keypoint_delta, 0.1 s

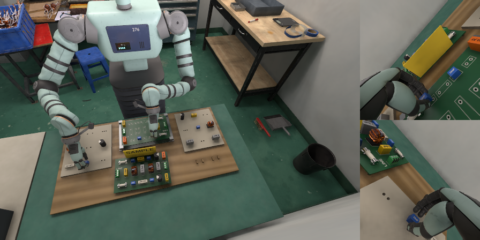R -386 713 288, 0 100 0, 23 0 -97, 20, tips 13 23 105, 20 55 106, 5 56 105. L -97 697 430, 0 100 -2, -22 2 98, 7, tips 13 -29 104, 20 -49 105, 5 -49 105. Base. Camera 757, 4 80 60, 100 -5 0

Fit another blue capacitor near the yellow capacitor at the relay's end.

R500505500503500490498500510t500505500i500494500m500495500 L500503500502501493499501507t501490497i499505498m500506497 B500500500
